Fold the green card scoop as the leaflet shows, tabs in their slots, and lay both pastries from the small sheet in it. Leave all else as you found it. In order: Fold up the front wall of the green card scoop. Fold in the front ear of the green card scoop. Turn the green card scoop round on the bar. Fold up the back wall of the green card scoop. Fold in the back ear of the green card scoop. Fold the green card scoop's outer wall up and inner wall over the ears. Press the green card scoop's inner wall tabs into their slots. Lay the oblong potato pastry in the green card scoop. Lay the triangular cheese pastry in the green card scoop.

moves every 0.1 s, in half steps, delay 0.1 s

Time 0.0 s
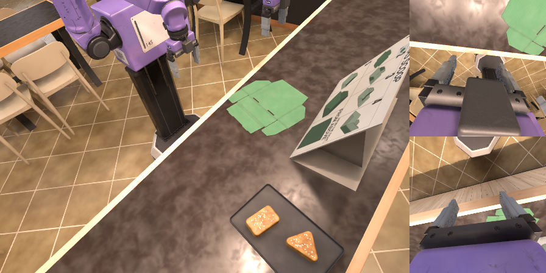C552 R462633427500600500571500570094e390534424 L547625464500600500429500430094e488537513

hold
B499500506
B497500519
B496500530
L500500506 B496500531
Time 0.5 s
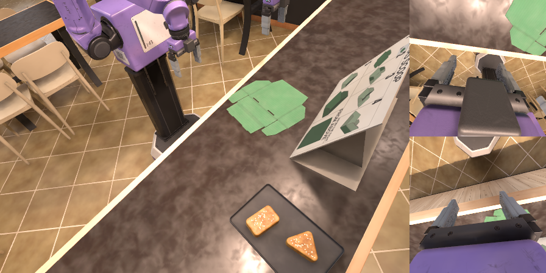C552 R464634429500600500569500573094e392534424 L548626469500600500431500427094e488537515

L501500504 B498500518
L500500498
hold
hold
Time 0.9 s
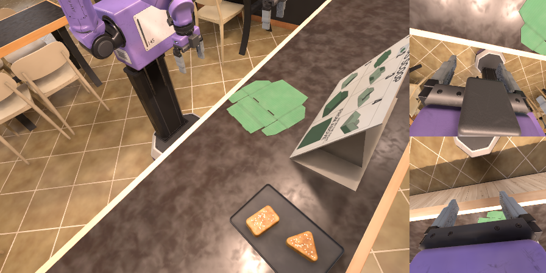C552 R467633433500600500565500576094e396534424 L549626476500600500435500424094e486537521

hold
hold
R524502494495486497460e518510480 L498502483497520505460
R553508481487472495460e539522461 L498506458494542509460
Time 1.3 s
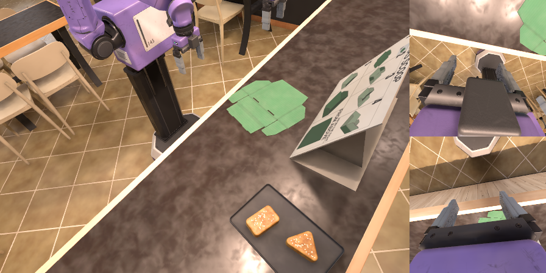C552 R466633433500600500565500576094e395534424 L549625476500600500434500425094e486537520

R590514463480452491460e565534457 L496514429486570515465
R617518454472440489500e582538471 L496520410481590518500
R632522452466432489500e591540492 L496524402473602518500
R638524453463430491460e594544504 L495526400469606517500
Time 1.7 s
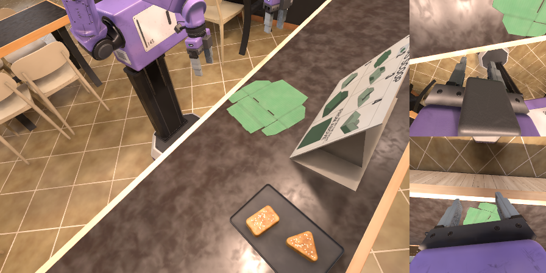C552 R481636427506599489542508590061e404539418 L548628464490599494410489458050e495541521

R636526452460428494460e594550512 L495530400464606513500
R637528451457428497460e594556514 L493536399460606510500
R635534448457430499484 L494546403455606507500
R633540450454432503500 L494554410451602506500
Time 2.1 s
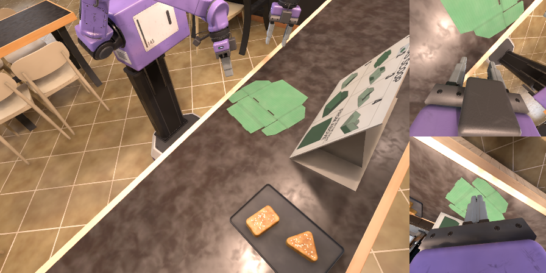C552 R504640418516594471503529596000e421548418 L546633447475596486405479522050e510552519

R623548455455436505500 L495562424450596504500
R609552462457442506500e575578521 L497566441452586502500
R581554473464452505500e558572509 L498564460459570500500
R552552482470464505500e542562498 L498554477465554499500
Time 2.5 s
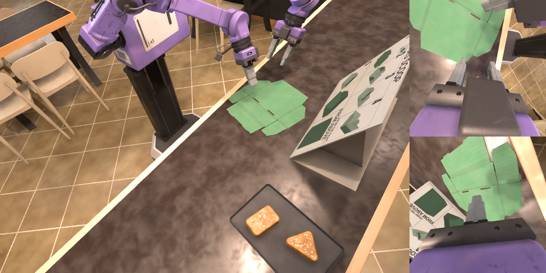C552 R524649410525586457469550581000e436560421 L546643435462590477432489573050e521568514

R527536490481476503500 L497536489478534498500
L497516497488516499500
L498504500
hold
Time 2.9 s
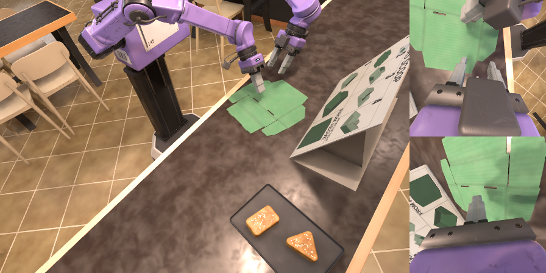C552 R529654409530582451457557570000e441568421 L546649433457587474448500585050e525576513

hold
hold
R500524500e507520487
R500548500e512534485
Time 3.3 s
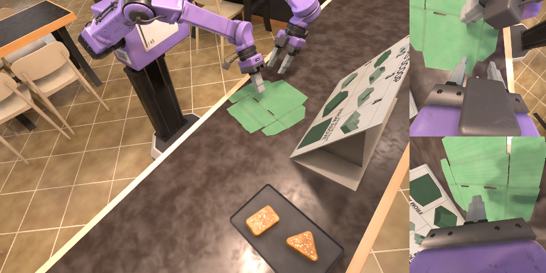C552 R529654409530582451457557570000e441568421 L546649432457587474448500585050e525576514

R500560500e516540488
R498552500e513528497
R486534505e506508501
R472516511e497488503
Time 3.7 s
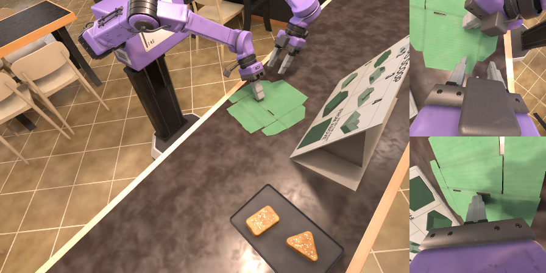C552 R529663409530582451457557570000e443574419 L546649432457587474448500585050e525576514

R453510521500500500500e487472503
R438510525e483464504
R428510529e478458507
R424510530e477458509
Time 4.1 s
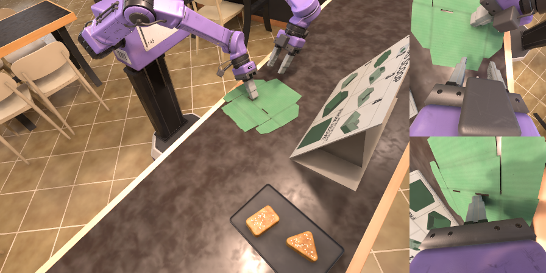C552 R522663412531581450458559569000e441570420 L545649433457587474448500585050e525576514

R424510530e479462509
R427510529e479466509
R438512525e483474508
R450510518e488482505
